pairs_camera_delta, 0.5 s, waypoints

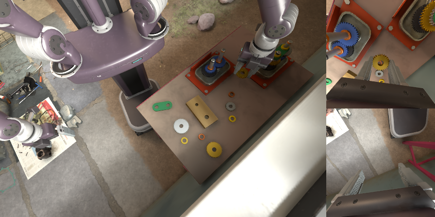R -436 127 622, 8 33 94, 91 -42 7, 94. L 321 -148 587, 9 34 94, 91 36 -22, 42. Base. Camera 1453, -8 -33 -94

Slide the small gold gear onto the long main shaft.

R: position x=+0 y=+0 z=+0 rotation rx=-0.1 ry=+0.1 rz=+0.0 | L: position x=-63 y=-83 z=-30 rotation rx=-0.1 ry=-1.6 rz=-3.4 grip=-10 | base forward=+0 left=+0 turn_left=+0.0
